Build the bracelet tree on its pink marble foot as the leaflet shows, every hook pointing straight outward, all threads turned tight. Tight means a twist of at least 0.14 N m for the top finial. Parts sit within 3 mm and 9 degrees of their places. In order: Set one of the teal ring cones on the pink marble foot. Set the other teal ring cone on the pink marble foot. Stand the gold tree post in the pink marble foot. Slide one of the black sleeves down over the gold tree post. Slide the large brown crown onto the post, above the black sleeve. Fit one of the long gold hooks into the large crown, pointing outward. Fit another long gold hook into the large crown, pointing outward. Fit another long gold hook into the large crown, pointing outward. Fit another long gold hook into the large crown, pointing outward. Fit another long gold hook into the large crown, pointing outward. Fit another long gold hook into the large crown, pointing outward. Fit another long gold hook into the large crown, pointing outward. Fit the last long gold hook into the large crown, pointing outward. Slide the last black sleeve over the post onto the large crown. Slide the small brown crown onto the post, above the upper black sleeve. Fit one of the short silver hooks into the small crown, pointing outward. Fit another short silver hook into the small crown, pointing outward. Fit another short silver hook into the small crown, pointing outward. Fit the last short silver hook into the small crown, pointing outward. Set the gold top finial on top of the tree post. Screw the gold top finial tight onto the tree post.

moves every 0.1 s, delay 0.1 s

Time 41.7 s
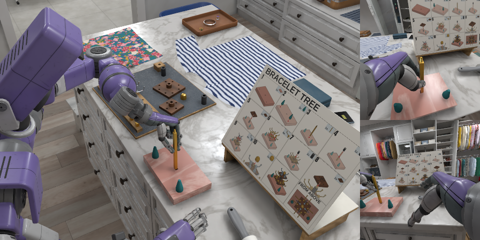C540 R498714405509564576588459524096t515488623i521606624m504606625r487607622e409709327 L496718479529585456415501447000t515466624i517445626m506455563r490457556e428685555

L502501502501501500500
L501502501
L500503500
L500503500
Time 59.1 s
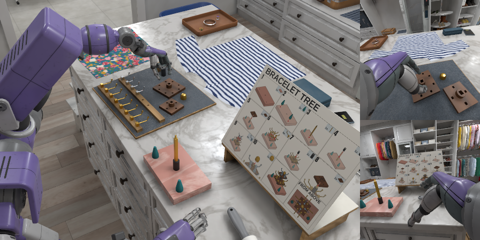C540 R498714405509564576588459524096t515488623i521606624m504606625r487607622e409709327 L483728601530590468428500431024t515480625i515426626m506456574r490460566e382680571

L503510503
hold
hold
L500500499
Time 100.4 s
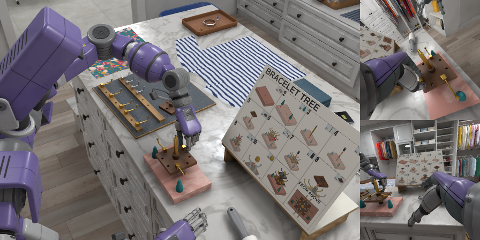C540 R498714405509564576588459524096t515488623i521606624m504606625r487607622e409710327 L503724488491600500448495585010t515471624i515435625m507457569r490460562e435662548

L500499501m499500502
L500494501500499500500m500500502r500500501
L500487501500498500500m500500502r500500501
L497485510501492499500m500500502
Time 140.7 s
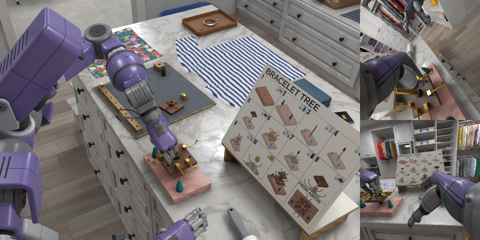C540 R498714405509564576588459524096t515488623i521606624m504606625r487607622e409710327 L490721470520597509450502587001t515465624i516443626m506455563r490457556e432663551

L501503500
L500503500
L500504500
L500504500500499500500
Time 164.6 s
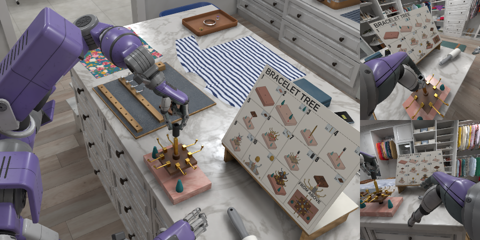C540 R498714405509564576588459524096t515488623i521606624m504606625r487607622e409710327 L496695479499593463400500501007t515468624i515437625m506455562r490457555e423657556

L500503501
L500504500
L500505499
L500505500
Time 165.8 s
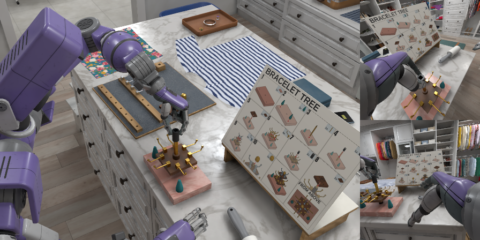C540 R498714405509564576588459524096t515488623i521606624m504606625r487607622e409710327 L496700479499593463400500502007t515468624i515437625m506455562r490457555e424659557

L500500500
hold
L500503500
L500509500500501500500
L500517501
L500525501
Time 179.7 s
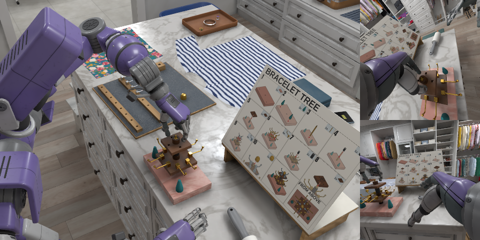C540 R498714405509564576588459524096t515488623i521606624m504606625r487607622e409710327 L496703481502600499411502545024t515480624i515426625m506457574r490459566e428656553

L493481543500481500500
L488489554500475500500
L484497558500472500500e464504520
L482502558501469501500e465505518
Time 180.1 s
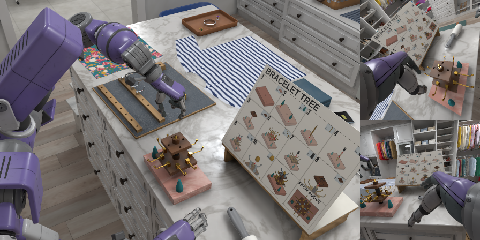C540 R498714405509564577588459524096t515488623i521606624m504606625r487607622e409710327 L492698503502600499401503512024t515480624i515426625m506457574r490459566e414656561

L480506558501467501500e468509515
L479508557501465501500e471511513
L477509557500464501500e474512510
L477510553500464500500e477512508
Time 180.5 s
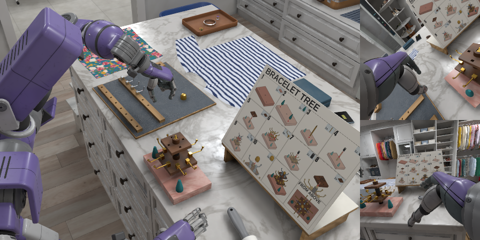C540 R498714405509564577588459524096t515488623i521606624m504606625r487607622e409710327 L483700527502600500408501462024t515480624i515426625m506457574r490459566e401661567

L476512553501463501500e481512506
L476512550501464501500e484512505
L476513549501465501500e485510504
L475514549501465501500
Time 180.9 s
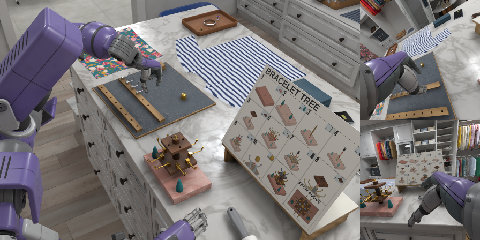C540 R498714405509564577588459524096t515488623i521606624m504606625r487607622e409710327 L472706550501600500441501419024t515480624i515426625m506457574r490459566e393666569

L473515550500464501500
L472516550500464501500
L471517550501465501500
L469519550501465501500
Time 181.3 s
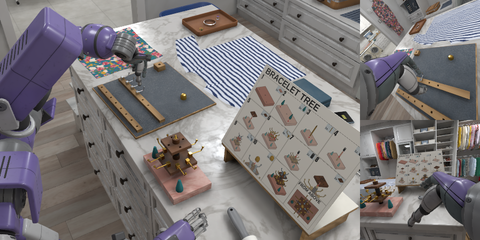C540 R498714405509564577588459524096t515488623i521606624m504606625r487607622e409710327 L460712572500600500491500400024t515480624i515426625m506457574r490459566e386671570

L468522550500466500500
L468523548500469500500
L469525546501472500500
L471527541501475500500
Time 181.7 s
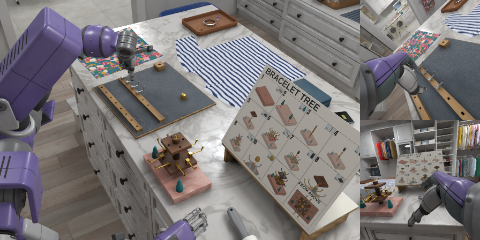C540 R498714405509564577588459524096t515488623i521606624m504606625r487607622e409710327 L447722593501600500538500407024t515480624i515426625m506457574r490459566e381676571

L478525530500482501500
L488520518500489500500
L495513509501494500500
hold
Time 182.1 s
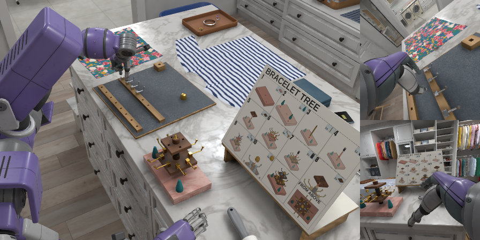C540 R498714405509564576588459524096t515488623i521606624m504606625r487607622e409710327 L440731602500600500555500417024t515480624i515426625m506457574r490459566e380677571

L500501500
hold
hold
hold
L503505500t500496500i500505500
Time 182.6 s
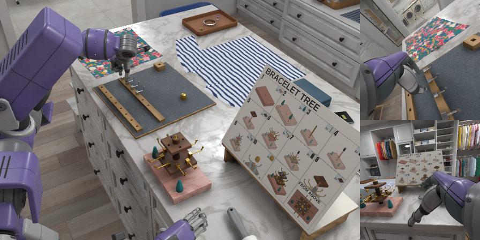C540 R498714405509564576588459524096t515488623i521606624m504606625r487607622e409710327 L440731602500600500555500417024t515480624i515426625m506457574r490459566e380677571

L505510501
L506513503t500496500i500505500
L505514503t500497500i500505500
L504512502t500497500i500505500
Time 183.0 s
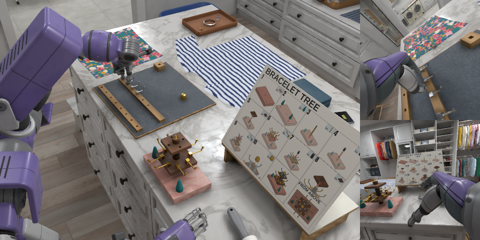C540 R498714405509564576588459524096t515488623i521606624m504606625r487607622e409710327 L443737603500600500555500417017t515476624i515432626m506457574r490459566e383677571

L503509502t500497500
Lt500496500
Lt500498500i500503499
Lt500493499i501509498m500500498r500500498
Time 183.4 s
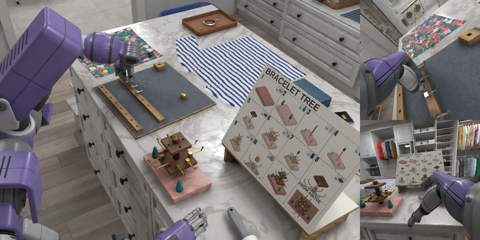C540 R498714405509564576588459524096t515488623i521606624m504606625r487607622e409710327 L443739604500600500555500417011t515472624i516436625m506457574r490459566e384677571

Lt500499500i500501500m500499500r500501500
Lt500495499i500503499m500500499r500500499
Lt500498501i500500501m500500501r500500501
Li500502501
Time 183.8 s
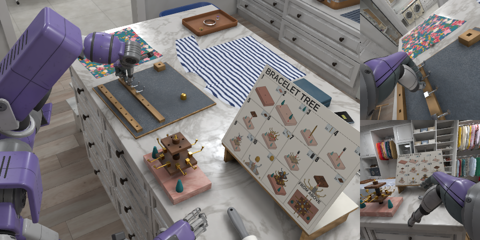C540 R498714405509564576588459524096t515488623i521606624m504606625r487607622e409710327 L443739604500600500555500417004t516467624i516440625m506456573r490460565e384677571

Lt500497501i500502501
Lt499495500i500505500
Lt500494500i500502500
Lt500496499i500504499
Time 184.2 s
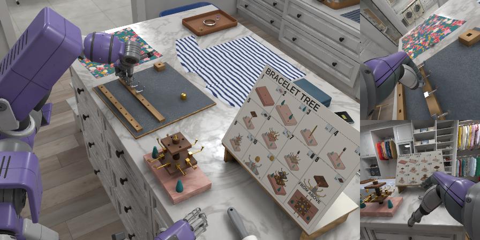C540 R498714405509564576588459524096t515488623i521606624m504606625r487607622e409710327 L443739604500600500555500417001t515465625i516441626m506456574r490460566e384677571

Lt501493497i502509497m500500498r500500499
Lt501489496i502513495m500500497r500500497
Lm500500497
L501499499m500500497r500500497
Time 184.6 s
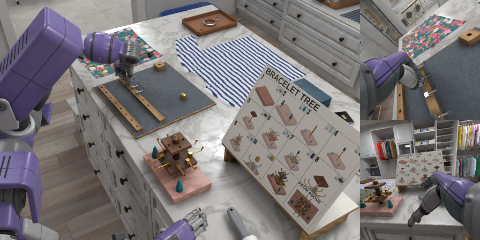C540 R498714405509564576588459524096t515488623i521606624m504606625r487607622e409710327 L443739604500600500555500417000t515465625i516443625m506456571r490460563e384677571

L501491499t501488496m500500497r500500497
L502481497499502500500m500500497
L506472487499505500500m500500497r500499497
L511465475500509500500
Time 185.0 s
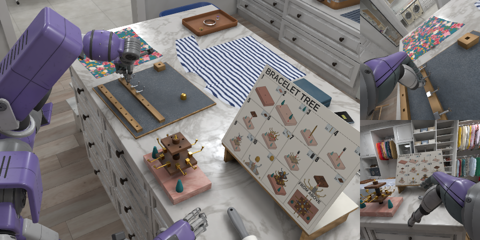C540 R498714405509564576588459524096t515488623i521606624m504606625r487607622e409710327 L444732601500600500552500415000t515465624i516443625m506456568r490459560e383676571

L517463463501512500500m500500497r500499497
L520466455500515500500
L522470452500516501500m500500497r500499498
Re500500500 L523472450500517501500e519485498
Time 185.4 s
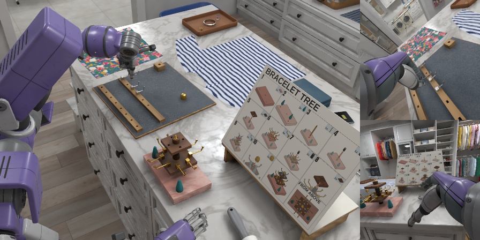C540 R498714405509564576588459524096t515488623i521606624m504606625r487607622e409710327 L452716583500600501533501406000t515465624i516443625m506456565r490458557e387673570

L523474449499519500500e519479496
L523475447499520500500e523478495
L523478447499520501500e525479494
L524478447499521501500e528477491
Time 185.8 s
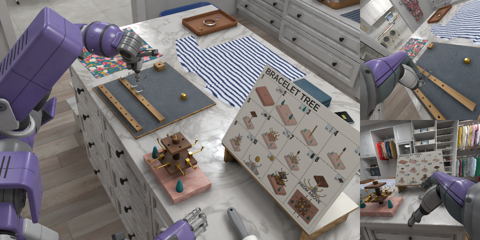C540 R498714405509564576588459524096t515488623i521606624m504606625r487607622e409710327 L462706560500600501504501400000t515465624i516443625m506456564r490457556e397664568

L524479447499521500500
L524481446499521500500
L524483447499521500500
L525483446499522500500e531479481
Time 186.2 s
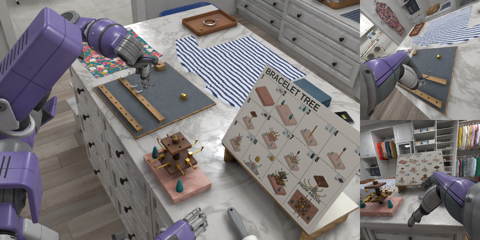C540 R498714405509564576588459524096t515488623i521606624m504606625r487607622e409710327 L472697537500600501473500404000t515465624i516443625m506456564r490457556e410655562

L525485445499522500500e531478478
L525486444499521500500e532481475
L524488444500520500500e532484473
L524490445500520500500e530486472
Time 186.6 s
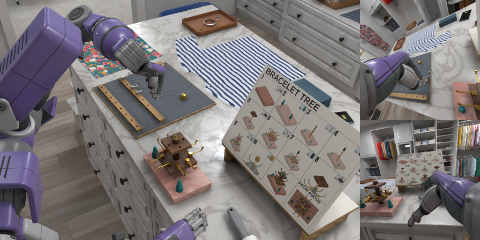C540 R498714405509564576588459524096t515488623i521606624m504606625r487607622e409710327 L483691512499600501443500418000t515465624i516443625m506456564r490457556e424647551

L525493445499519500500e530489470
L525497444499518500500e531492466
L525504444499517500500e530497466
L524511446499515500500e529502466
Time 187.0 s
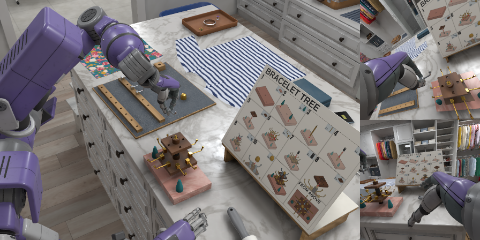C540 R498714405509564576588459524096t515488623i521606624m504606625r487607622e409710327 L493690487498600501423499436000t515465624i516443625m506456564r490457556e437643537

L520522457500513500500e524508473
L514530471500510499500e518513483
L507527485499507499500
L502519495
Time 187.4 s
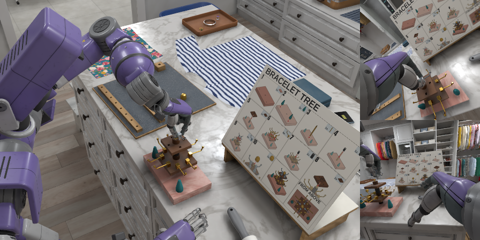C540 R498714405509564576588459524096t515488623i521606624m504606625r487607622e409710327 L499700473498600501414499449000t515465624i516443625m506456564r490457556e445647528

L500510500
L500503501
hold
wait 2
L501501501499500500500
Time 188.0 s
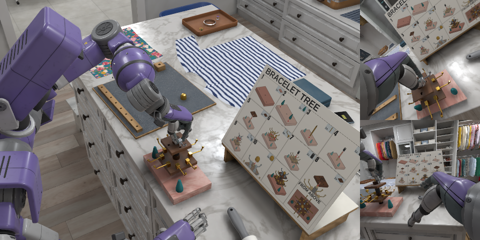C540 R498714405509564576588459524096t515488623i521606624m504606625r487607622e409710327 L499703473499600501414499449000t515465624i516443625m506456564r490457556e446648528

L501503502498499499500
L501504503498499499500
L500504502
L500503501499500500500
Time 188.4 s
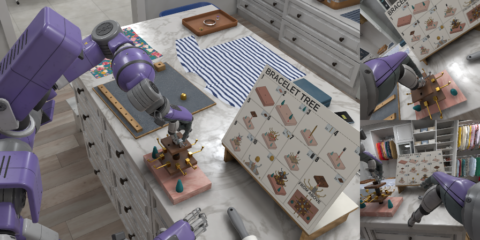C540 R498714405509564576588459524096t515488623i521606624m504606625r487607622e409710327 L500704474500600498414499449000t515465624i516443625m506456564r490457556e446650530

L500503500
L500504500
L500500500
Lt503488496i502510496m500499499r500499500
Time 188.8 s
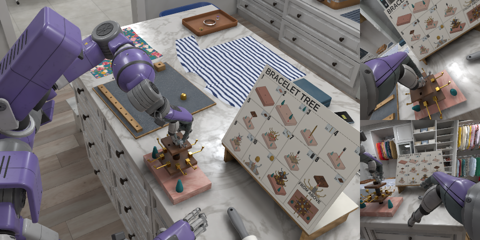C540 R498714405509564576588459524096t515488623i521606624m504606625r487607622e409710327 L500705474500600497414499449000t515465624i516443625m506456564r490457556e445650530

hold
hold
hold
Lt501489497
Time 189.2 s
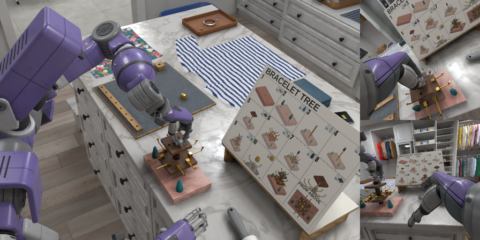C540 R498714405509564577588459524096t515488623i521606624m504606625r487607622e409710327 L500704474500600498414499449001t516464624i516442625m506455563r490457556e445650530

hold
hold
L500499500
L500498499502501502500
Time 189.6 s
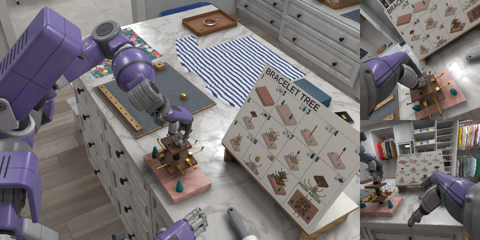C540 R498714405509564576588459524096t515488623i521606624m504606625r487607622e409710327 L500704474500600498414498449001t516464624i516442625m506455563r490457556e445650530

L501499497503502503500
L501501497503501503500
L500502499
L500503500
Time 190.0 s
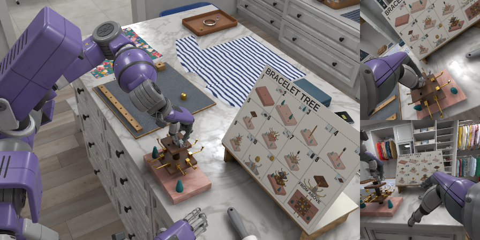C540 R498714405509564576588459524096t515488623i521606624m504606625r487607622e409710327 L500704473496600501414497450001t516464625i516442625m506455563r490457556e447650528

L500504501
L500504501499500499500
L499504501
L499504501498500499500
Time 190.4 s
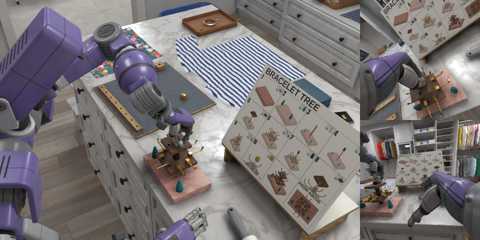C540 R498714405509564576588459524096t515488623i521606624m504606625r487607622e409710327 L500706473497600501414498450001t516464624i516442625m506455563r490457556e447651529

L499504501498500498500
L499503501
hold
hold
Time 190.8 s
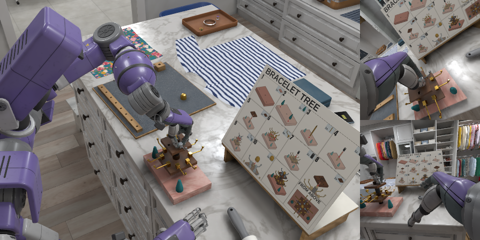C540 R498714405509564576588459524096t515488623i521606624m504606625r487607622e409710327 L499707474499600499413498450001t516464624i516442625m506455563r490457556e446651530

Lt501493498i501507498
Lt500498500i500502500
Lt500501500i500499500
Lt500501500i500499500
Lt500502500i500498500
Lt500502500i500498500
Lt500505500i499495500m500500502r500501502
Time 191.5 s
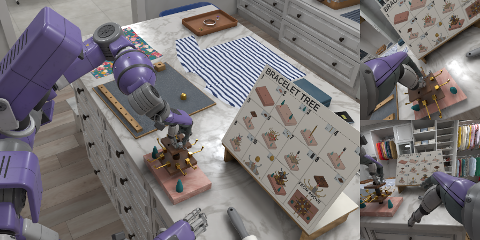C540 R498714405509564577588459524096t515488623i521606624m504606625r487607622e409710327 L499707474499600499413498450005t516467625i516439626m506455563r490457556e446652530

Li499496500m500503504r500501505
Lt499503500m500501505r500501505
Lm500502505r500501505
Lm500500507r500501504
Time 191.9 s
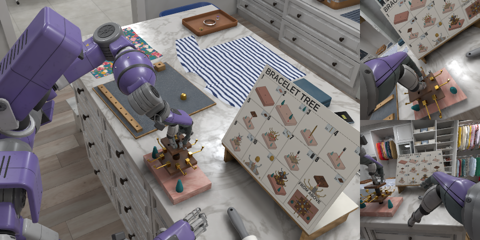C540 R498714405509564576588459524096t515488623i521606624m504606625r487607622e409710327 L499707474499600499413498450010t515471625i515435626m507457568r490458562e446652530

L500499500r500502504
L500495500
L500489501m500499502
L498483506500502500500
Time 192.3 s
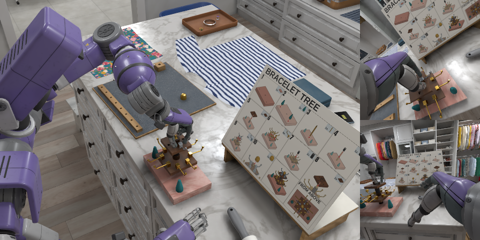C540 R498714405509564576588459524096t515488623i521606624m504606625r487607622e409710327 L499705474498600499414498450010t515471625i515435626m507457574r490460566e446651530

L494477520500506500500
L489475536500510500500e469492536
L485482549500513500500
L483489556500515500500
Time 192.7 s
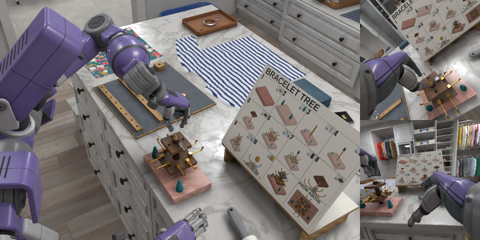C540 R498714405509564577588459524096t515488623i521606624m504606625r487607622e409710327 L495696488499600499407498462011t515471625i515435626m507456574r490460566e434649545

L482496557500517500500
L481499559500518500500
L481502559500519500500e442525535
L481504558500520500500e442523527
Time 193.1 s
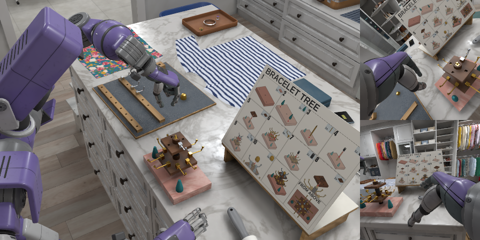C540 R498714405509564577588459524096t515488623i521606624m504606625r487607622e409710327 L487695514499600499401499488011t515471625i515435626m507456574r490460566e410659563

L481505558501520500500
L480507558501521500500
L480510557500521500500
L480511557500522500500
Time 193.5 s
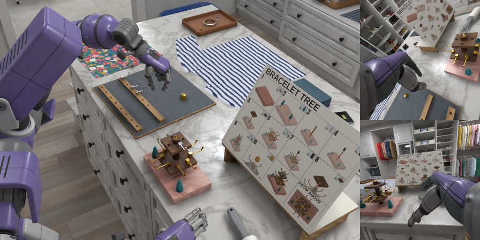C540 R498714405509564577588459524096t515488623i521606624m504606625r487607622e409710327 L479698539499600499402499519011t515471625i515435626m507456574r490460566e389669570

L480512557501522500500
L480513556501521500500
L479516554501521500500
L478518555501521500500
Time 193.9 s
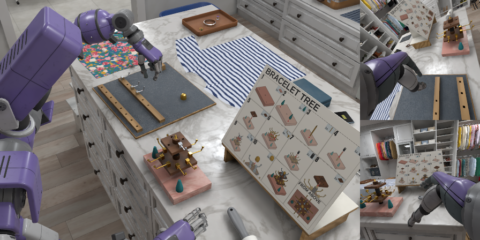C540 R498714405509564577588459524096t515488623i521606624m504606625r487607622e409710327 L470704564499600500413500549011t515471625i515435626m507456574r490460566e380674571

L478520553501520500500
L478524550501519500500
L477528548501517500500
L476533544501516500500
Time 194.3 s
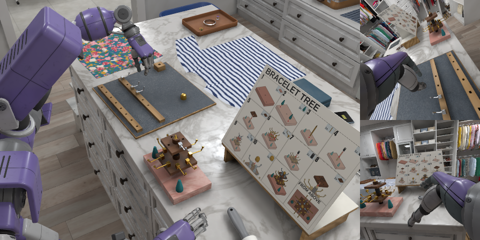C540 R498714405509564577588459524096t515488623i521606624m504606625r487607622e409710327 L461714586500600500430500571011t515471625i515435626m507456574r490460566e383675571

L477538534501514500500
L480537522501511500500
L486529511501508500500e505501501
L493518503501505500500
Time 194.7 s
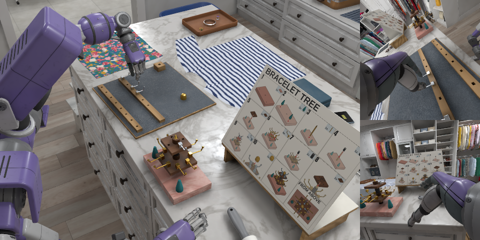C540 R498714405509564576588459524096t515488623i521606624m504606625r487607622e409710327 L452729596500600500443500582011t515471625i515435626m507456574r490460566e388676570

L497508500
hold
L500500500
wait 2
L499505499
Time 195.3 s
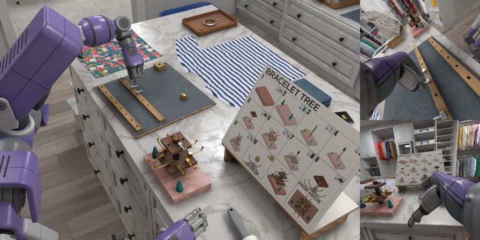C540 R498714405509564576588459524096t515488623i521606624m504606625r487607622e409710327 L451731596500600500445500583011t515471625i515435626m507456574r490460566e388676570

L498511498499499500500
L497514497
L496515497
L496513497
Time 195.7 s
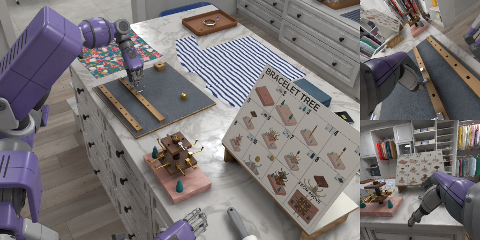C540 R498714405509564576588459524096t515488623i521606624m504606625r487607622e409710327 L451736595500600500444500583011t515471625i515435626m507456574r490460566e386677571

L497509498
L498504499
hold
hold
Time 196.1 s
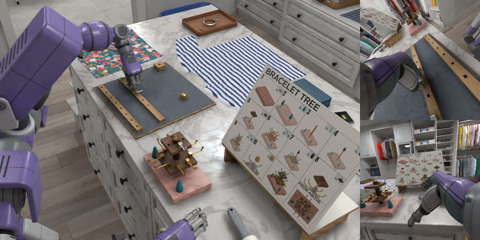C540 R498714405509564576588459524096t515488623i521606624m504606625r487607622e409710327 L449739595500600500444500583011t515471625i515435626m507456574r490460566e385678571

hold
Lt500493500i500506500
hold
Lt500493500i501506500
Lt500494500i501506500
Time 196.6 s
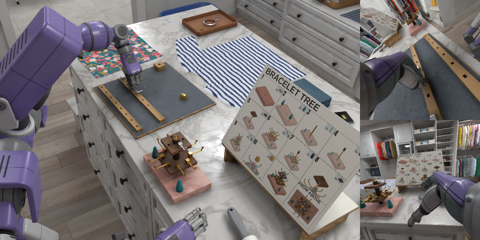C540 R498714405509564576588459524096t515488623i521606624m504606625r487607622e409710327 L449739595500600500444500583002t515465625i516440626m507456574r490460566e385678571

Lt500497499i500503499
Lt501493497i501507497m500500498r500500499
Lt501488495i502511495m500500497r500500497
Lt501487496i502512496m500500497
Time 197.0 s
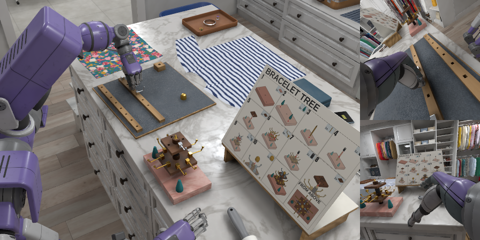C540 R498714405509564576588459524096t515488623i521606624m504606625r487607622e409710327 L449739595500600500444500583000t515464624i516442625m507456573r490460564e385678571

L500495500t501488496m500500497r500500497
L501486499500499501500m500500497r500500497
L503476493500496500500m500500497
L507469481500492500500m500500497r500499497
